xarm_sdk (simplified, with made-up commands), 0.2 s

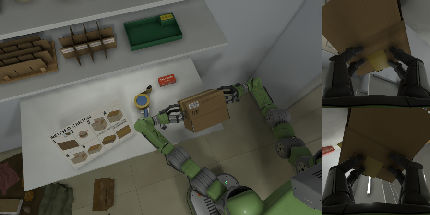R 636 -108 167, -1 100 -2, -86 0 50, 59, tips 18 -38 147, 18 38 147, -18 38 146, -18 -39 147. L 631 170 168, 0 -100 -2, 86 1 -50, 59, tips 19 38 146, 18 -37 146, -18 -38 146, -18 38 147. Base. Camera 202 478 1335, 39 -16 -91, -36 -93 1
right.set_servo_cartesian([636.2, -107.6, 167.3, 92.4, 59.7, -177.4])
right.set_gripper_position(401)
right.move_thumb(18.3, -37.8, 146.5)
right.move_index(18.4, 37.7, 146.5)
right.move_middle(-18.4, 37.6, 146.4)
right.move_ring(-18.4, -38.9, 146.9)
left.set_servo_cartesian([631.5, 169.7, 167.6, -92.3, 59.6, 178.2])
left.set_gripper_position(399)
left.move_thumb(18.7, 37.7, 146.4)
left.move_index(18.4, -37.5, 146.4)
left.move_middle(-18.4, -38.1, 146.2)
left.move_ring(-18.4, 38.2, 146.5)
base.move(0.0, 0.0, 0.0)

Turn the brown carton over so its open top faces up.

right.set_servo_cartesian([625.5, -113.1, 161.3, 80.9, 46.2, -192.6])
right.set_gripper_position(402)
right.move_thumb(18.3, -37.9, 146.5)
right.move_index(18.4, 38.0, 146.6)
right.move_middle(-18.4, 38.6, 147.4)
right.move_ring(-18.4, -34.2, 147.0)
left.set_servo_cartesian([624.0, 160.2, 161.9, -80.9, 46.4, 193.5])
left.set_gripper_position(403)
left.move_thumb(18.7, 37.1, 146.2)
left.move_index(18.4, -38.4, 146.1)
left.move_middle(-18.4, -36.2, 147.0)
left.move_ring(-18.4, 38.0, 146.7)
base.move(0.0, 0.2, 0.0)
